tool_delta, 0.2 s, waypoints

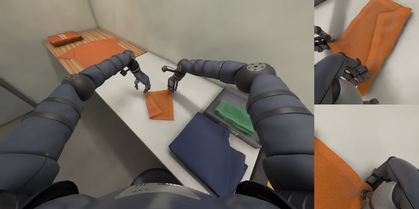R 90 527 536, -11 92 -36, -16 34 93, 0, tips 14 47 122, 17 60 126, 4 54 124, -12 51 122, -28 53 109. L -111 502 529, -25 97 7, -93 -26 25, 39, tips 15 -20 124, 21 -74 125, 4 -74 125, -12 -74 121, -28 -76 109. Base. Head 0 52. Camera 566, 0 78 62, 100 0 0

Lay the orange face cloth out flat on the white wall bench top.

R500499500500500500500t506526485i502477491m501492496r500501500l500501500 L506507486500500501501t500501500i500500500m500499500r500499500l500499500 B500500500 E496500
